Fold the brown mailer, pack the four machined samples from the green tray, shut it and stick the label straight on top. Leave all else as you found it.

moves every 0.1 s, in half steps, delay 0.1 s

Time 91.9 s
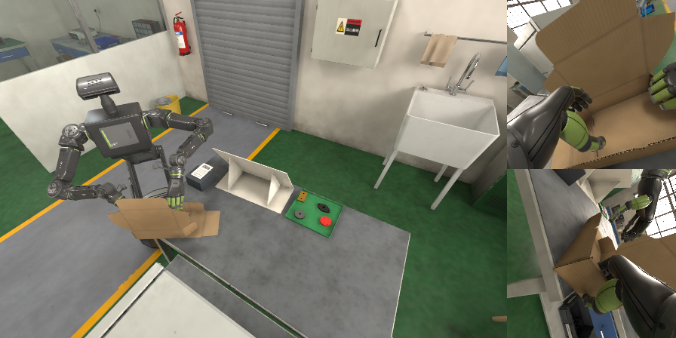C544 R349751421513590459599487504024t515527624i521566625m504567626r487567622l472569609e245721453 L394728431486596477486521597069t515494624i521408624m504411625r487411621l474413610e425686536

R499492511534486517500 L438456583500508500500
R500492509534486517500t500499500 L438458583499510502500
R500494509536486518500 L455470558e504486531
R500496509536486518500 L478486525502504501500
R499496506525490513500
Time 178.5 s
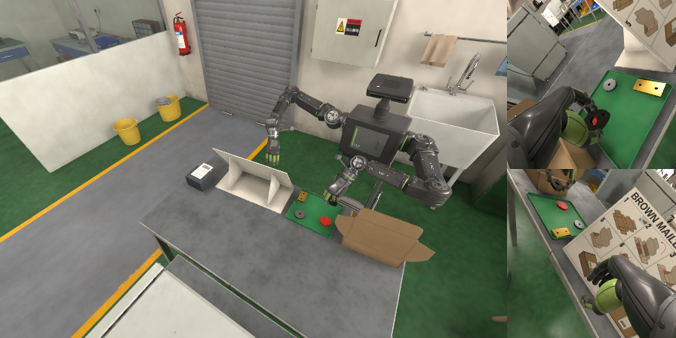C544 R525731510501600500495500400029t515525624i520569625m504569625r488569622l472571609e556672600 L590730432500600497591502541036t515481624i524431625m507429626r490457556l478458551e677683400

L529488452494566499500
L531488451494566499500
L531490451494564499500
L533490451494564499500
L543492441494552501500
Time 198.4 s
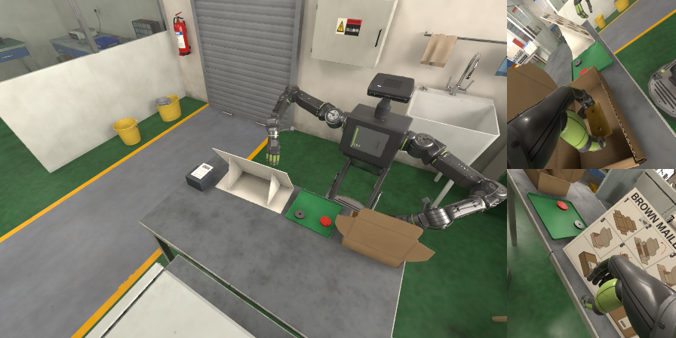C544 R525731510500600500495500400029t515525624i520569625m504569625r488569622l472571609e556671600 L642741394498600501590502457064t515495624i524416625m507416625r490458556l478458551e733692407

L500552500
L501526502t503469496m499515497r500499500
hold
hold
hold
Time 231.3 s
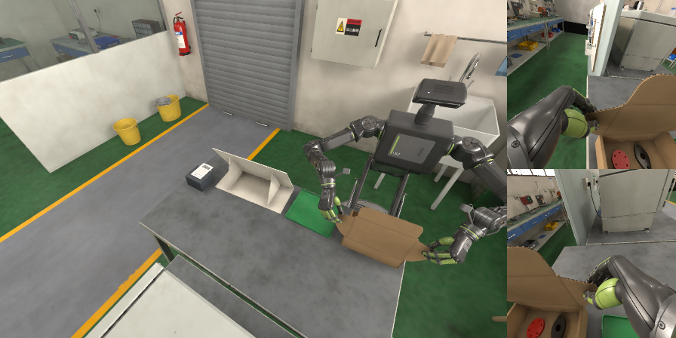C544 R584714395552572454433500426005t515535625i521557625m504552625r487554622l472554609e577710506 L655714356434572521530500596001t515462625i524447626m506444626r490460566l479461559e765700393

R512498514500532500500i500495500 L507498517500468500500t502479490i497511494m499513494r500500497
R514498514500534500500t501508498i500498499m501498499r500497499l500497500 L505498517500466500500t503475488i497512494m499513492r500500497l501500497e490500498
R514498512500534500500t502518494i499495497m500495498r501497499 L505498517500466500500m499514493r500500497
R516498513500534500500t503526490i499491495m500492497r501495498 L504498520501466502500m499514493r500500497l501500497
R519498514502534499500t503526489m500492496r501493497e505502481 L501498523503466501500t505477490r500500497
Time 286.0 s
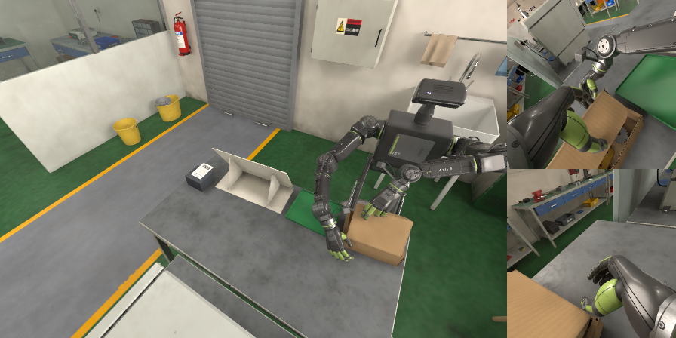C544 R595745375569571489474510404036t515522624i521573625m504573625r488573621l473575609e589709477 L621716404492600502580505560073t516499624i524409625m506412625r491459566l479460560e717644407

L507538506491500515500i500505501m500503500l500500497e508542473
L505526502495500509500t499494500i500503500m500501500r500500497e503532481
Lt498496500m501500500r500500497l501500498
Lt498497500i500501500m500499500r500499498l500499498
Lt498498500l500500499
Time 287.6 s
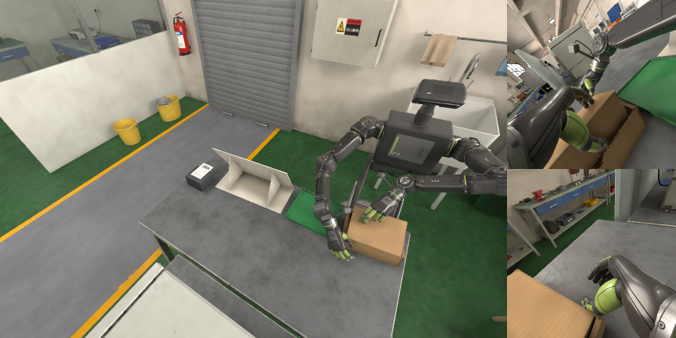C544 R597745376569571489474511404035t514523624i521573625m504573625r488573621l473575609e589710478 L623732406465592483574539554072t516498624i524410625m506411625r490460565l479461559e721663397

hold
Lt497496501
Rt503493501 L501502497500500500500t497496500
L501502497504500494500e499508498
Rt503492501 L498504496508500488500t497496500e500512496
L498504496511500485500
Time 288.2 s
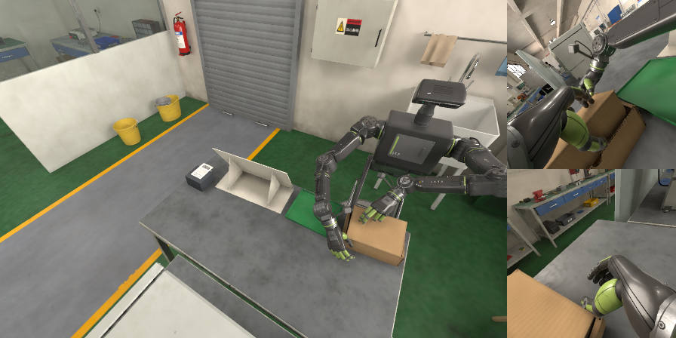C544 R597746376569571489474511404036t514522624i521573625m504573625r488573621l473575609e589710478 L623732406467593484575536555071t516497624i524410626m506410625r490460566l479461559e721663396

L499506498511500485500i500502500
L500504500511500485500m500501501
Rt503493500 L501506502513500484500t498494500i499502500
L502506506512500482500
L504508509510500483500
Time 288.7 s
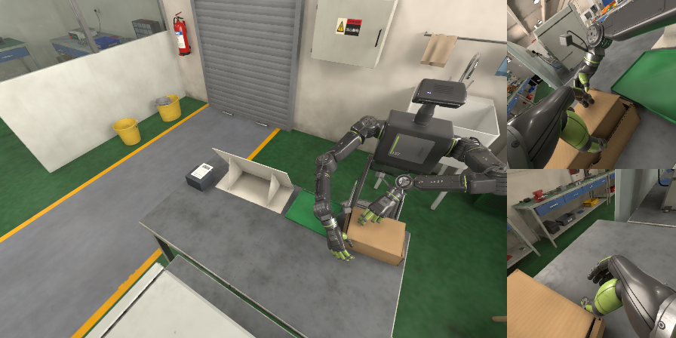C544 R597746376569571489474510404036t515521624i521573625m504573625r488573621l473575609e589709478 L623733407481598495579519558073t515498624i524411625m506409625r490460566l479461559e718660398

L505508513509500485500t498493500m501503501
R502496504 L507508517510502487500t498493500
R482486508 L508508518511502489500i501499500m501505500
R460474512t501498500 L509508516509500490500m501506500
R447468513t499501500 L509510516507500491500t501502500m500505500
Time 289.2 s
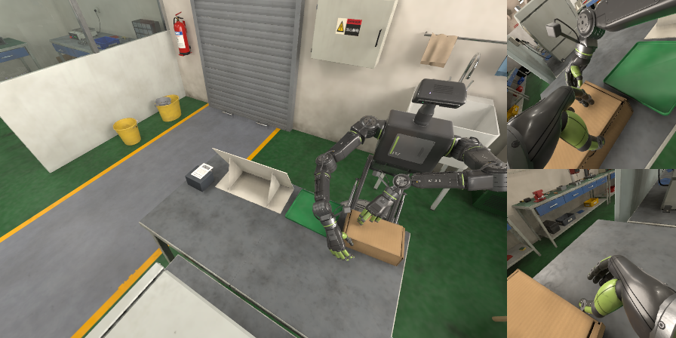C544 R594744377569571489474511404042t517516625i521573625m504573625r488573621l473575609e588708478 L625735411492600503580505559066t513491624i524411625m507410625r490460566l479461559e716659400

R447470513t498505500 L507510512t502504500
R449470512t498505500 L506512510503500497500t502505500
R449472512 L506516508505500496500t501503500e493504503
R448470511501500502500
R453472511
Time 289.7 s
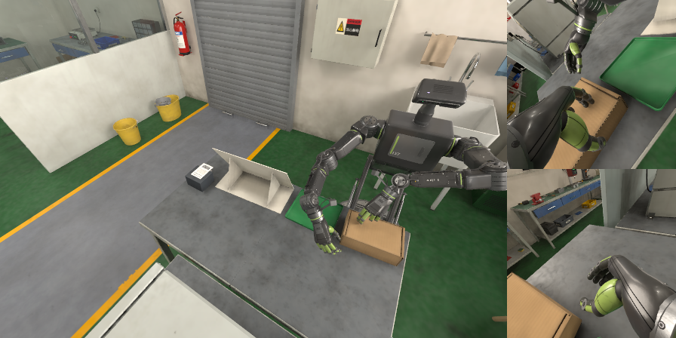C544 R579736380569571489474511404037t515520624i521573625m504573625r488573621l473575609e589700473 L625736412495600504580502560070t515495624i524411625m506410624r490460566l479461559e715658401

R471482508 L507516506
Lm501505502
R503498501
hold
L507516506505502496500
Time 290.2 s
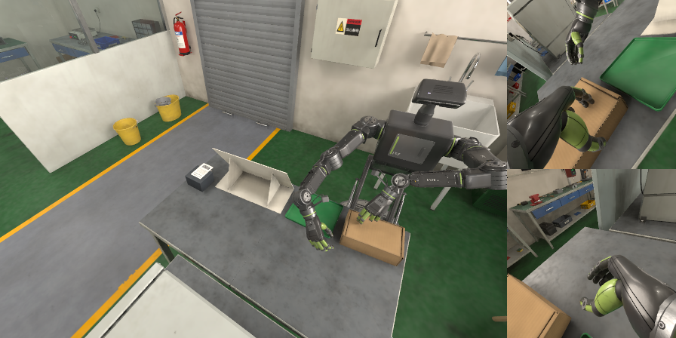C544 R573733381569572489473510404037t515520624i521573625m504573625r488573621l473575609e591696470 L625736412494600504580502560070t515496624i524411625m506410624r490460566l479461559e715658401

Lm501505502
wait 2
Lm501505502
R505498502
L506516508
Lm500506502
hold
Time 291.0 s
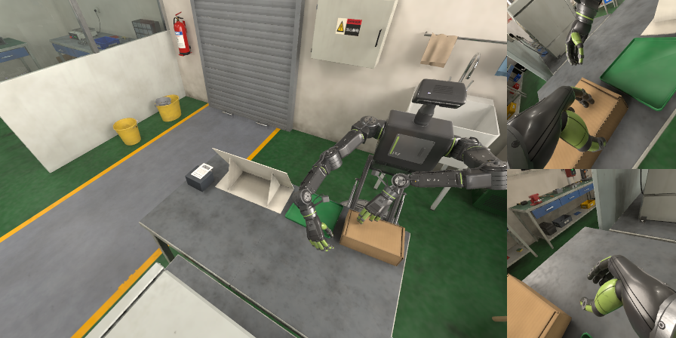C544 R574734381569572489473511404037t515521624i521573625m504573625r488573621l473575609e590697471 L625736412494600503580503559070t515496624i524411625m506410625r490460566l479461559e715658401

hold
R503466507t500505500i500496500m500495500r500495500l500496500 L507504506t500488500i500512500m500513501
R504436516 L507490506m500513500
R504442537498498505500t500505500i500496500l500496500 L505484507t500488500i500511500m500512499
R508468557496496512500t500504499i500499500m500499500e448514584 L503476503t500490500i500512500m500513499
R510484567495496515500t500509498i500496499m500498499l500498500e452514593 L503474501t500491500i500511500m500511500
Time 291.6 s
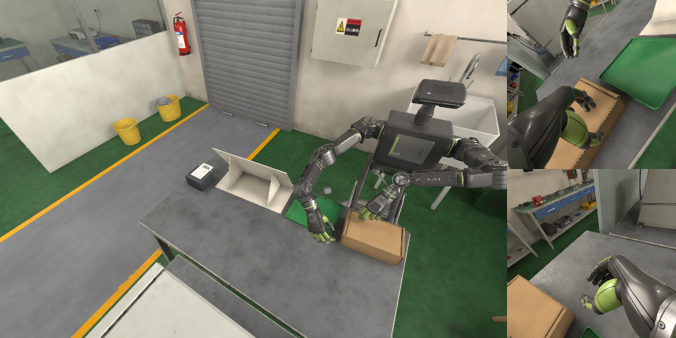C544 R574724388566575489474508404027t515526624i521568625m504568625r488568621l473571609e582698484 L626734413496600506581500559042t515482624i524425626m506424625r490460566l479461559e716656401

R515486572495496515500t500502500i500499500m500499500 L504470498500500500500t500492500i500506500m500505500
R517488593494494518500t500505499i500497500m500498500 L509452490497498503500t500497500i500503500m500503500
R519490613496492521500t499495501i500501501m500501501 L520444475491498510500t500501500m500501500
R519490624495490524500 L537456452480496519500t500496499i499504499m500504499r500500499e556478490
R520490626495490524500m500501500 L551474434471494529500t500499500i499501500m500501500r500501500e572494481
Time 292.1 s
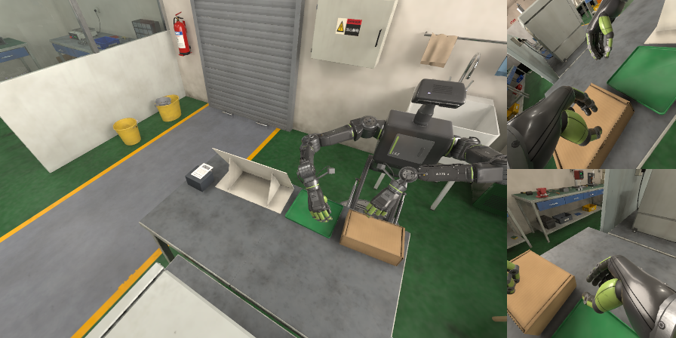C544 R577722411553584489478501403022t515529624i521566625m504567625r488568621l473570609e573699508 L628724409491600501580507560028t515476624i524433626m506432625r490460566l479461559e720652401

R519492624495490524500 L556484425468494533500t500498500i500499500r500501500e581522471
R516494623495488524500 L557488422468494533500r500500501e582544468
R507502621496488528500 L556490421466494533500e583554470
R494512617500484530500 L550490432469494530500e571556477
R482520609504480535500 L530494462483496518500e538536488
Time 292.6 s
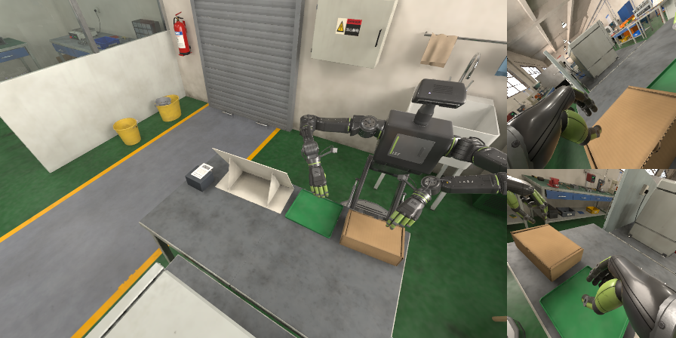C544 R579723444532594489488492401026t515526624i521567626m504567625r488568621l473570609e574691544 L641719388464588471569547556026t515474624i524432625m506433625r490460567l479461559e742658394

R471530598510476539500 Le512510497
R461538594510474541500
R464536580510476535500
R480520547507486521500
hold
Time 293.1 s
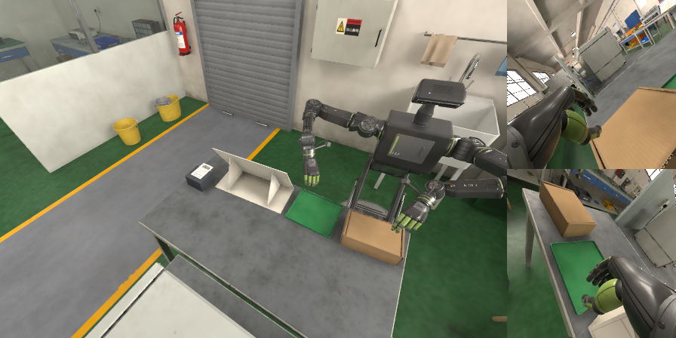C544 R570731469501600500510499401026t515526624i521567626m504567625r488568621l473570609e583677564 L643719385460585467566552555026t515474624i524432625m506433625r490460567l479461559e747662392

hold
hold
hold
L503498501
B498496500
B493488501
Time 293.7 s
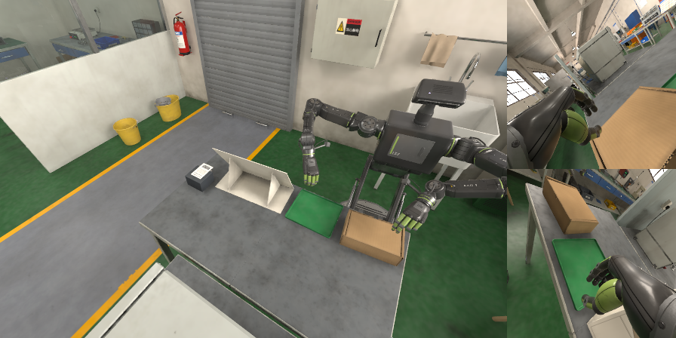C544 R570732469500600500511500401026t515526624i521567626m504567625r488568621l473570609e584677564 L643719385460585467566552555026t515474624i524432625m506433625r490460567l479461559e747662392

L502498504498500501500 B486477502
B480466502
Lr500500499 B475457502
B471451503
L498498501 B469447503
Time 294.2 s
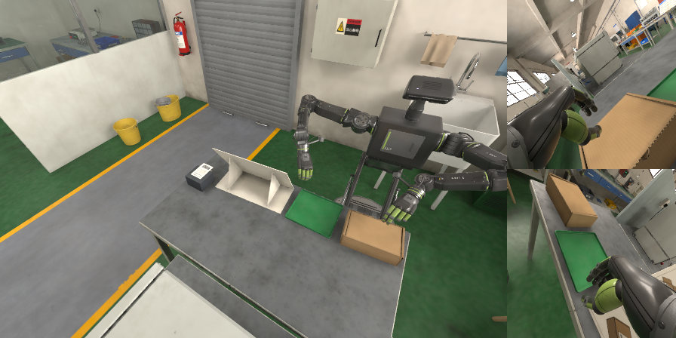C544 R560731485500600500512500401026t515526624i521567626m504567625r488568621l473570609e572676583 L634719401460585466565553555026t515474624i524432625m506433625r490460566l479461559e737662412

B468445503
B469445503
B470449503
B473454503
B478461502
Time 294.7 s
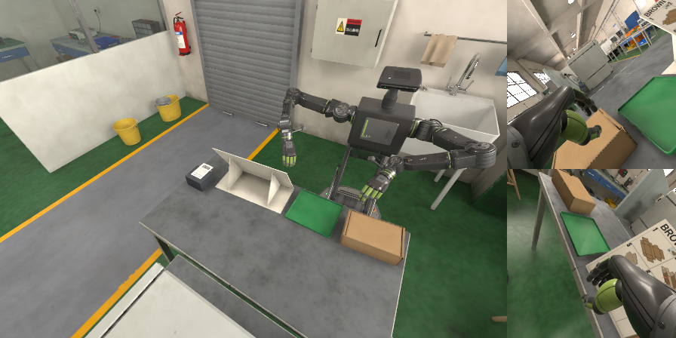C544 R544732509500600500513500401026t515526624i521567626m504567625r488568621l473570609e557677604 L619719426460585465565553555026t515474624i524432625m506433625r490460566l479461559e724663435

B483471502
B489482501
B495492501
B499497500
B500495501
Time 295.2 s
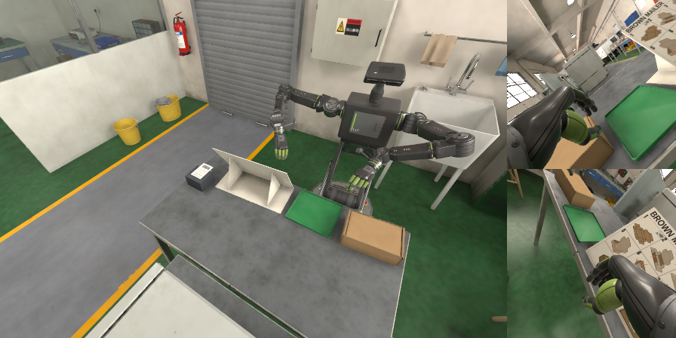C544 R536731522500600500513500401026t515526624i521567626m504567625r488568621l473570609e548677617 L612719439460585465564553556026t515474624i524432625m506433625r490460566l479461559e717663449

B499490502
B498485503
B497481503
B497477504
B496473505
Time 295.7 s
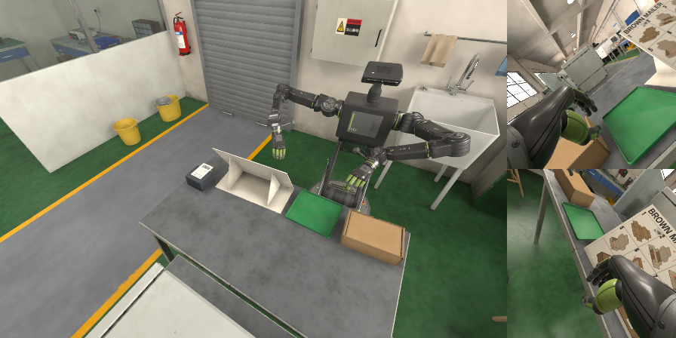C544 R531732525500600500514500401026t515526624i521567626m504567625r488568621l473570609e541677621 L607719443461585465564553556026t515474624i524432625m506433625r490460566l479461559e710663454

B496469506
B495465506
B495461507
B494458508
B494455508
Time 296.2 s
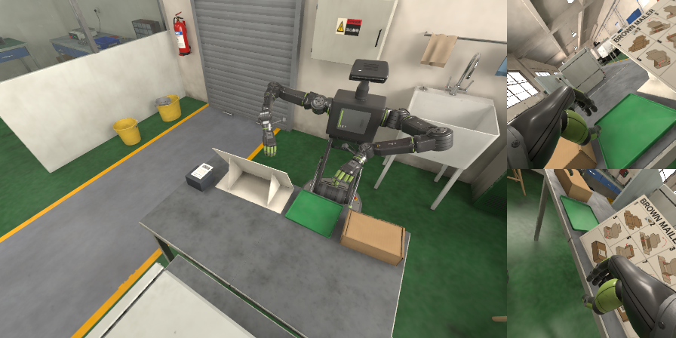C544 R518732531500600500516500401026t515526624i521567626m504567625r488568621l473570609e527677627 L596719450461585464562553558026t515474624i524432625m506433625r490460566l479461559e700663464

B494452509
B494448510
B493446510
B492444510
B492441511
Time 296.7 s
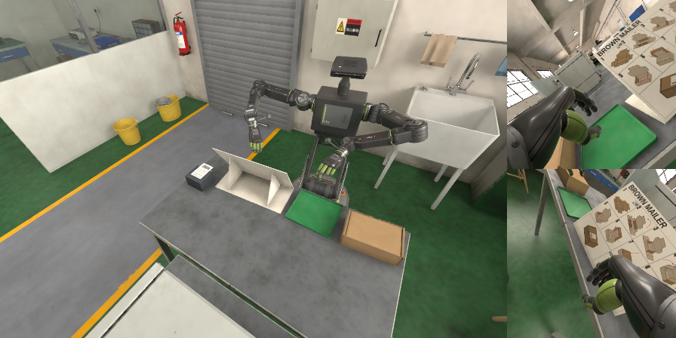C544 R497732541500600500520500402026t515526624i521567626m504567625r488568621l473570609e503677637 L578719463463585463560553560026t515474624i524432625m506433625r490460566l479461559e681663480

B492439511
B492437511
B492436512
B492435512
B491434512
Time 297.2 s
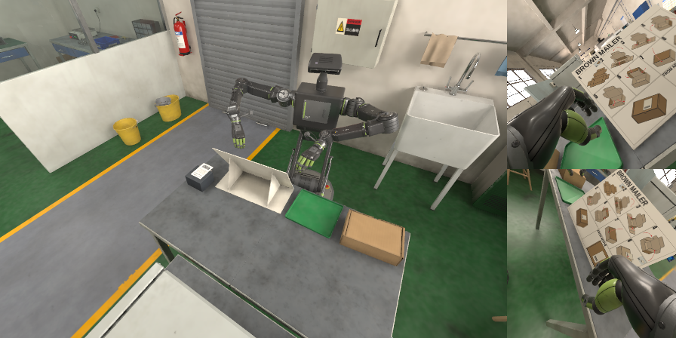C544 R470732553500600500524500403026t515526624i521567626m504567625r488568621l473570609e472677649 L554719478464585461558553562026t515474624i524432625m506433625r490460566l479461559e657663499

B491433512
B491433512
B491433512
B491433512
B492434512
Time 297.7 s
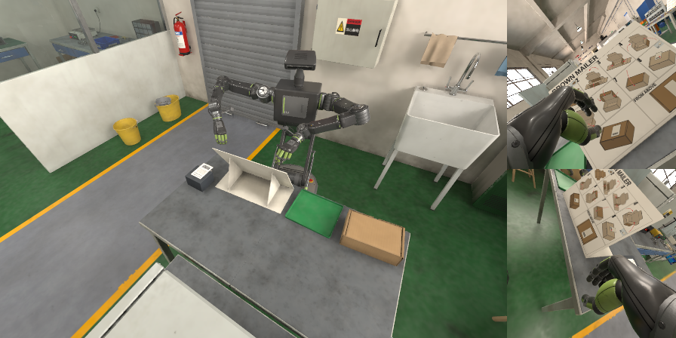C544 R441732564500600500528500404026t515526624i521567626m504567625r488568621l473570609e438677660 L528719494466585460555553565026t515474624i524432625m506433625r490460566l479461559e629663519

B492435512
B492436512
B491436512
B492438511
B492440511
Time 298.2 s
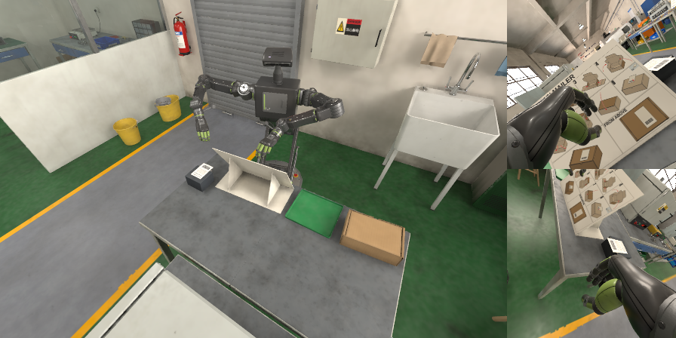C544 R412732574500600500532500405026t515526624i521567626m504567625r488568621l473570609e405677670 L502719507468585458552553567026t515474624i524432625m506433625r490460566l479461559e602663538

B492443511
B493445510
B493447510
B493450509
B494453509
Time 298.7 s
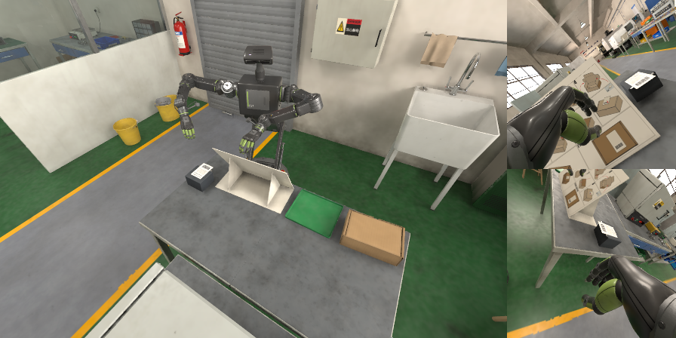C544 R384732582500600500536500407026t515526624i521567626m504567625r488568621l473570609e370677678 L477719519470585457549553569026t515474624i524432625m506433625r490460566l479461559e573663555

B495456508
B495459507
B495463506
B495467506
B496471506
